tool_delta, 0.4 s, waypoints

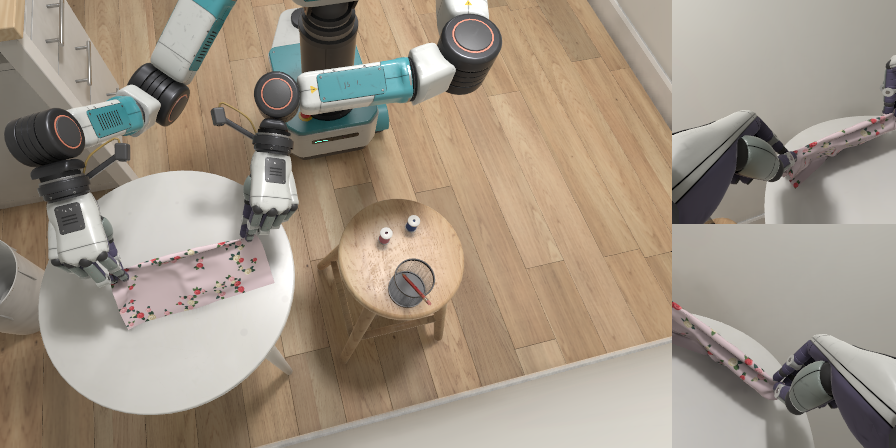R -323 670 201, 10 94 -31, 30 -33 -90, 0, tips 16 44 120, 24 56 121, 7 55 122, -8 29 64, -17 31 56. L -122 675 275, -34 83 -43, -29 34 89, 0, tips 23 -50 121, 16 -58 121, 7 -34 72, -8 -28 64, -17 -31 56. Camera 1387, 3 92 40, 100 -3 0

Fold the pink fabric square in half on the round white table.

R501474506500500500501t500508497i499496498m499497499r500499499l500500501 L498526504500500500500t497473483i506530485m500500499r500500499l501501501
